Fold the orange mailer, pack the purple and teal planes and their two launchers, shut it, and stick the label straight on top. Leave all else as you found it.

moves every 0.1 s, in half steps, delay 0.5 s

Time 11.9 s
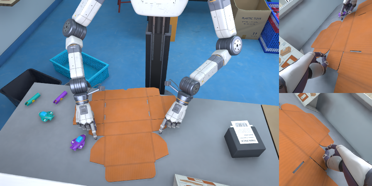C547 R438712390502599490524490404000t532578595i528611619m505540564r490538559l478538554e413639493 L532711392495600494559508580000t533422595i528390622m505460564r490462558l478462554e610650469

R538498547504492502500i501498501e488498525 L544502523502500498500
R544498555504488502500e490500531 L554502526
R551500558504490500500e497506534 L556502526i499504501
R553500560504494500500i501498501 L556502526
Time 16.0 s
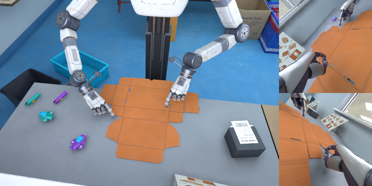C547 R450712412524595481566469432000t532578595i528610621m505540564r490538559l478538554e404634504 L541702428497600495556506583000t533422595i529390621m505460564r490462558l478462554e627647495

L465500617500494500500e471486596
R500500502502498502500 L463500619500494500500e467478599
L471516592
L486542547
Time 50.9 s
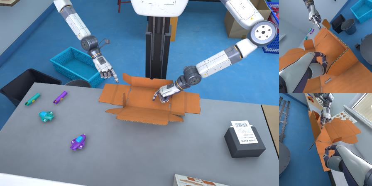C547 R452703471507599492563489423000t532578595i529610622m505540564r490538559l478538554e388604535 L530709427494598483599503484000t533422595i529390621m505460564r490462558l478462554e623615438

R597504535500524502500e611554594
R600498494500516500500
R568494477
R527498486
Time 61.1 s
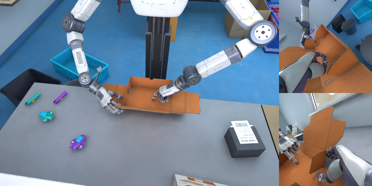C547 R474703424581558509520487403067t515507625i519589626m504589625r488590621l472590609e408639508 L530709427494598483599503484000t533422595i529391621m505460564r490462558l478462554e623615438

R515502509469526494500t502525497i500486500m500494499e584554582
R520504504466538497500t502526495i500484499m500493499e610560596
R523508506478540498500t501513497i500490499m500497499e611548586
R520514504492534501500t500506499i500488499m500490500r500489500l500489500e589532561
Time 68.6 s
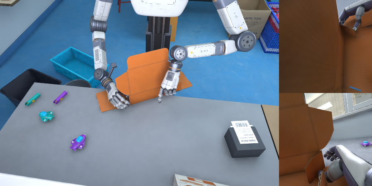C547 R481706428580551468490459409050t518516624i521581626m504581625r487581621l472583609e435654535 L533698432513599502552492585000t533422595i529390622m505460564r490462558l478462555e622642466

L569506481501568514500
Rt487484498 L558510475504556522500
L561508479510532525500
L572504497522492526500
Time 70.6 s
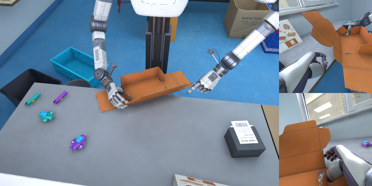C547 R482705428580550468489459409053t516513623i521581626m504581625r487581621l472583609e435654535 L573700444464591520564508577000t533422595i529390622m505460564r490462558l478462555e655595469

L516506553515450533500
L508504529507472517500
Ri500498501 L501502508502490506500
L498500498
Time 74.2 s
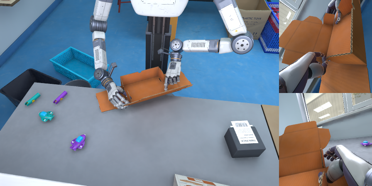C547 R482705428580550468489460409053t515513621i521581626m504581625r487581621l472583609e436654535 L544708458520596478546510588000t533422595i529390622m505460564r490462558l478462555e622641463

R492510499498524502500i501500500 L513498431498538494500
R492510497498524502500 L510498427497540492500
R492512497500524502500 L508500427497540492500
R494512496500524504500 L504498427497540492500i499499500
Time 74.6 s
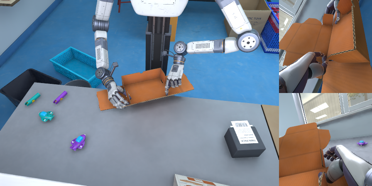C547 R481705428578550462482460410054t515512621i521580625m504581625r487581621l472583609e439655538 L546708451519595475558510581000t533422595i530391621m505460564r490462558l478462555e626635458

R494512496500524504500t486493499 L500498428496540494500
R494510496498524502500i500500501 L499498430496538494500
R494512496498522502500t486494499 L497500436498534494500
R496512496498518502500i499501500 L496500446498528496500
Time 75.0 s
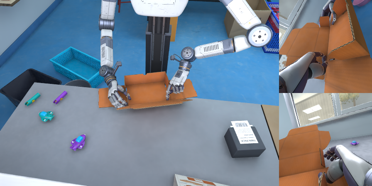C547 R479705427571550450468460414054t515511621i521580625m504581625r487581621l472583609e448656543 L548707438516594469577508564000t533422595i529390621m505460564r490462558l478462555e631624452

R496512496500514504500 L493500458498522496500
R496512498500510504500t486495499 L494500470498514498500i500501500
R496512498500508504500 L496500478500510498500
Rt486496499 L499502488
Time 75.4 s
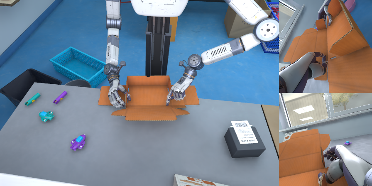C547 R478705426564551442457460419055t515511621i522580625m504581625r487581621l472583609e459656547 L549707427512592463590506544000t533422595i528389621m505460564r490462558l478462555e633615446

hold
hold
R494498498t486497499 L517486509506502502500
R492482501 L535472515514506503500i500501501
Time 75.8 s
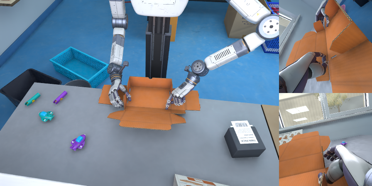C547 R478705426557550435448460424055t515511622i521581625m504581625r487581621l472583609e468656548 L547706417507591460597504525000t533422595i528390621m505460564r490462558l478462555e632610442

R490460505t487498499e476490522 L553466514520514502500
R492440507498498502500t493499499e456484529 L559472508522520500500
R493424509498488506500t505502502 L566482495522524498500
R496422506501476510500t511500503r500501500l500501500 L567492483522526498500
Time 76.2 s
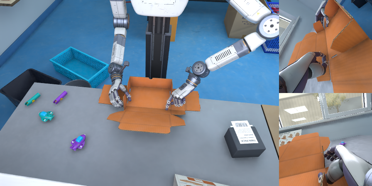C547 R478705426555550434447460425055t515511622i521581625m504581625r487581621l472583609e469656548 L547706415506591460597504523000t533422595i529390621m505460564r490462558l478462555e631609441

R501438508501458518500t511505503i500497500m500499500 L566498475522528496500
R503456508502444522500t507502501i500501500m500501500r500501500 L566500471522528496500e502464494
R503474510502436526500 L559502463522528494500e498490496
R505482512502434528500t501499500m500502500r500501500l500501500 L553508454523528492500e489510491
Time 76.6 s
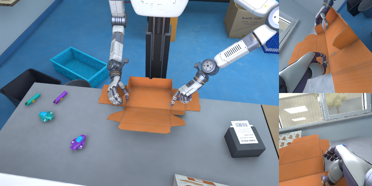C547 R476699427555551434448460425057t502509621i521581625m504581625r487581621l472583609e465655552 L556701418502595469599503516000t533422595i529390622m505460564r490462558l478462555e637598442

R513486511502436532500 L538512441521526492500e470524474
R519492511503440534500t500499500i500501500m500501500r500501500e378412375 L521516436521520492500e462534471
R519498507502454532500m500501500e417424390 L506514445516514495500e462538475
R519502507502466526500 L497514462512510499500e469538482
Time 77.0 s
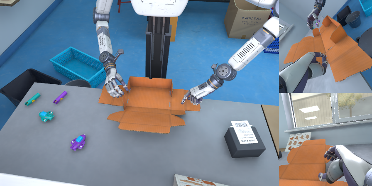C547 R477686429563558449471456415053t514512624i521580625m504581625r487582621l472584609e433648550 L568700415498598482600501498000t533422595i529391622m505460564r490462558l478462555e638587440

R521502506500474522500 L494512472508508501500e475534490
R523502506500476520500 L494512474508508503500e473536490
R524504502500478520500t501499500i500501500r500501500l500501500 L494510474506506504500e475530490
R522506502499480518500 L492510481504504504500e479526492
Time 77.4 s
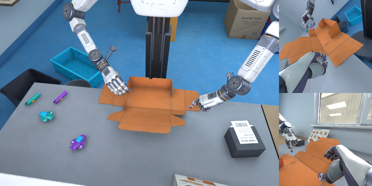C547 R479684432566572477517456412056t515512624i521582625m504582625r487583621l472585609e402632528 L576702405501600497598498481000t533422595i529391622m505460564r490462558l478462555e634591437

R520506504497484518500 L493508486502502504500e486520495
R521506506497484518500 L493508490502502504500e488520499
R519506507497484518500 L493506490502502504500e486520497
R518508505499484518500 L493508490502504502500e486520499
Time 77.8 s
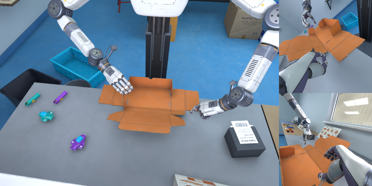C547 R483685434556582490541461418057t514511624i521583625m504583625r487583621l472585609e393620511 L575704399501600504597500475000t533422595i529391622m505460564r490462558l478462555e629598434

R529510506500480524500t500499500m500501500e532444393 L495506490502502502500
R541512507499472534500e563422353
R551520510497464544500t500499500i500501500m500502500r500501500l500501500
R553528512496458550500m500501500
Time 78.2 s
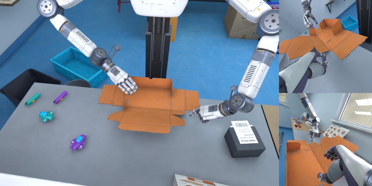C547 R487686435547588494555466424058t515511624i521583625m504583625r487584621l472586609e391609491 L574706396498600507596504473000t533422595i529391622m505460564r490462558l478462555e625603433

R551544512494460551500t500498500i500502500m500502500r500502500l500502500e653440354
R535566507495470537500l500501500
R521580506500484520500t500498500i500502500r500502500l500501500
R504572506501494508500m500501500
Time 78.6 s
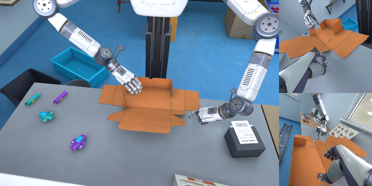C547 R491688436536593498566473430058t515510624i521583625m504583625r487584621l472586609e397598471 L573707394497600508596505471000t533422595i529391622m505460564r490462558l478462555e623606433

R502554504
R500536500
R502524500
R500516500
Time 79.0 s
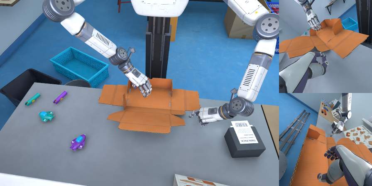C547 R500697438503600500588497453062t515509624i521585625m504585625r487586621l472589609e423587443 L573707394497600508596506472000t533422595i529391622m505460564r490462558l478462555e623606433

R498516502
Ri501502500m500503500
Ri501503501m500504501
hold
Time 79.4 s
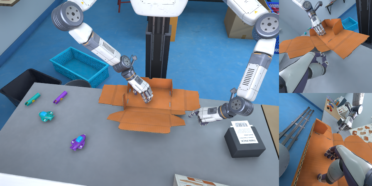C547 R500708438500600500589500455063t515507624i521586625m504585625r487587621l472589609e428595442 L573707394497600508596505472000t533422595i529391622m505460564r490462558l478462555e623606433

Rm500504501
Rt500502501i501504500
hold
Ri501505500
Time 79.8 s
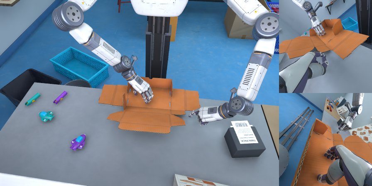C547 R501708438500600499589500455064t515506624i521585625m504584625r487587621l472589609e428595442 L573707394497600508596505472000t533422595i529391622m505460564r490462558l478462555e623606433

Rm500503501
Rt500502500
Ri501505500
Rt500499500m500502501 L500502496
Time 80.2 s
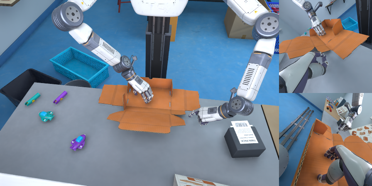C547 R501708438501600499589499455064t515506624i521585626m504586625r487587621l472589609e427595442 L573707394497600508596505472000t533422595i529391622m505460564r490462558l478462555e623606433

Rt500504500i500499500m500499500 L487500489503490510500
Rt500506500i500497500m500498500 L466500481508474521500e499542518
L449504486510464529500e505560534
Rt500506500 L438510503510462531500e509566543
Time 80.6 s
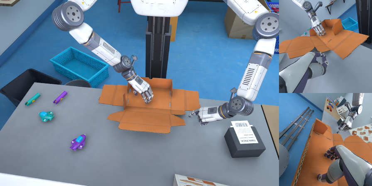C547 R501708438500600499589500455064t515507625i521585626m504587625r487587621l472589609e428595442 L573707394497600508596505472000t533422595i529391622m505460564r490462558l478462555e623606433

Rt500505500i500498500 L435512519508466525500e513556545
Rt500504500 L432514529509472519500e511550543
Ri500499500m500500501 L446506526507482512500e508536531
Rt500503500 L463498519e508520521
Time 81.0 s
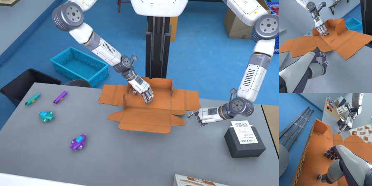C547 R501708438500600499589500455065t515506624i521586626m504586625r487587621l472589609e428595442 L570706393490599509597512478000t533422595i529391622m505460564r490462558l478462555e623609434

L483488507496506506500i500499499e503510514
Rt500502500i500500501m500501500 L488486505493518511500e493516509
L490486503497532512500
L486488501505542512500
